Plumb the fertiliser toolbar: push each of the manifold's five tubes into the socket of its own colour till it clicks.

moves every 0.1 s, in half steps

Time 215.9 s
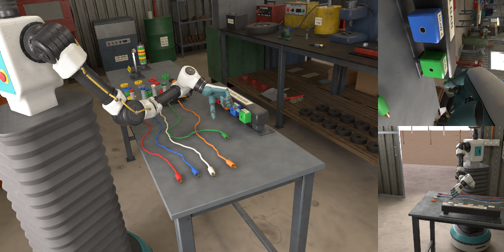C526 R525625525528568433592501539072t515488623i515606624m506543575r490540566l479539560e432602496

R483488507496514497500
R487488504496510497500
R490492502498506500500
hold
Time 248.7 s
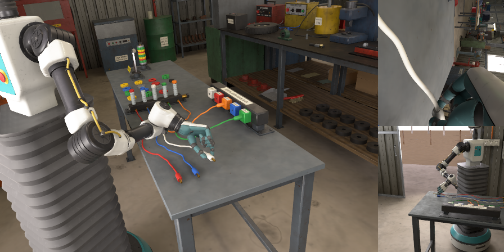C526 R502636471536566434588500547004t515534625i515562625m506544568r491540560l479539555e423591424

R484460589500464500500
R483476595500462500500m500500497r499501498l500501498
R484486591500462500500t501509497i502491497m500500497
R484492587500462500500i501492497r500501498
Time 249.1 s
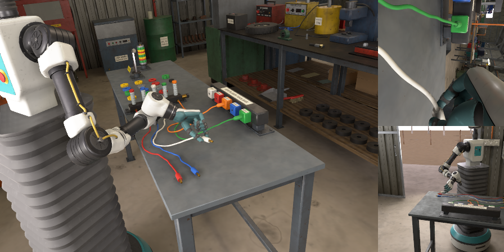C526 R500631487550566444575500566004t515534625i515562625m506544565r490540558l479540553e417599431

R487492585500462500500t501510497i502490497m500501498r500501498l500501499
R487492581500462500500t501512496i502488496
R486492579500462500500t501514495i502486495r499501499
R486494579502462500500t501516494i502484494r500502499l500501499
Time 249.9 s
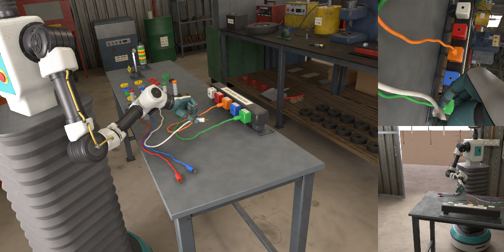C526 R495628524573565480526500597004t514534624i516561625m506545563r490543556l478542551e408610449

R488492579500462502500
R487492581502462502500
R487492583502462500500
R486492587500462500500
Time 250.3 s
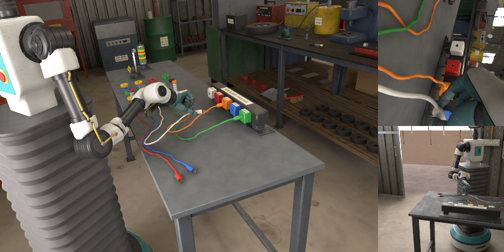C526 R493627540576566499502500600004t514534624i516561625m506545563r490543556l478542551e409612460

R486490591500462500500
R485490597500462500500
R486490601500464500500
R486490605500466502500
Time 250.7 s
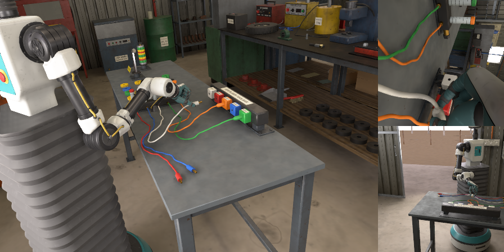C526 R490626560573565519475500597004t514534624i516561625m506545563r490543556l478542551e411613475

R486490605500476502500
R484490605
R486490605
R490490606t504519493
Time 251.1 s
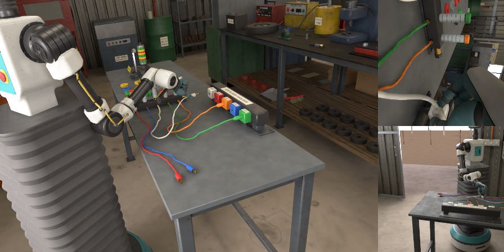C526 R487624586569566528462500592004t514534624i516561625m506545563r490543556l478542551e410610498

R501492595
R514496581
R527500561
R534502542
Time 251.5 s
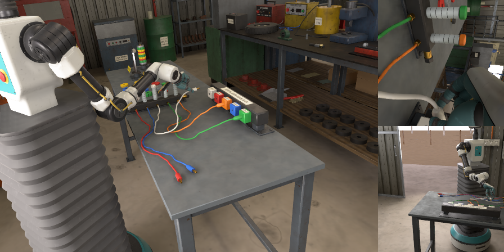C526 R490624604570566528462500593004t515534624i516561625m506545563r490543556l478542551e413602513

R533502523
R526502514
R515500506t502516494i502485495
Rt502510497i501491497r499500500
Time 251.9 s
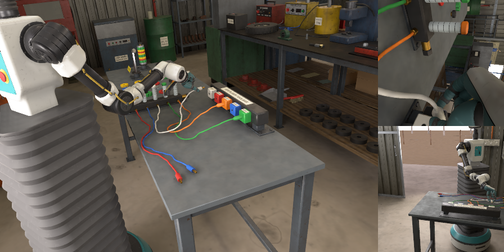C526 R496625608569566528462500593004t515534624i516561625m506545563r490543556l478542551e419599517

Rt502508498i501493498
Ri501493498
Rt501508498
hold
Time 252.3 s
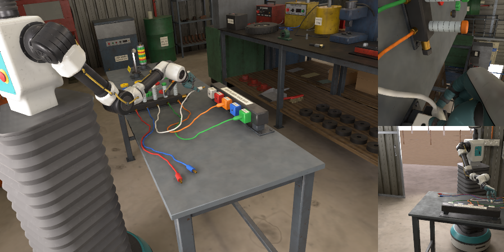C526 R496625608570566528462500593005t516534624i516562625m506545563r490543556l478542551e419599517

hold
R494496499
hold
hold
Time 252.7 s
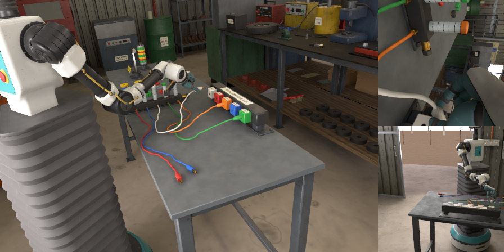C526 R496625608570566528462500593005t515533624i516562625m506545563r490543556l478542551e418599517

hold
R502508500500502502500
R506520501499504506500
R508526503497504508500
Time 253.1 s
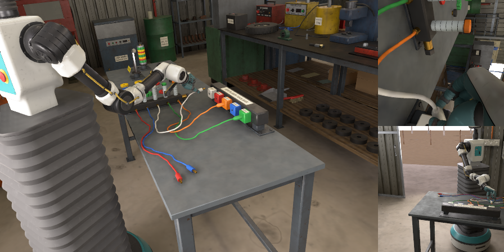C526 R497628608569568527463500593005t515533624i516562625m506545563r490543556l478542551e419598517

R507526505496504510500
R507526505497504508500
R510518504499504506500
R510510504
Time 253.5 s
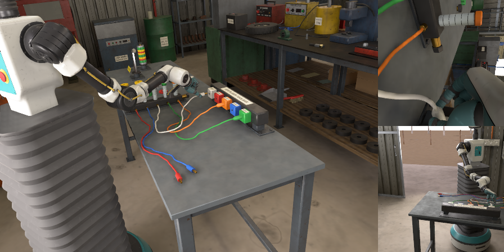C526 R499634609566572524466500594005t515533624i516562625m506545563r490543556l478542551e422595519

R510502504
R510498504
R510496504
R511496506
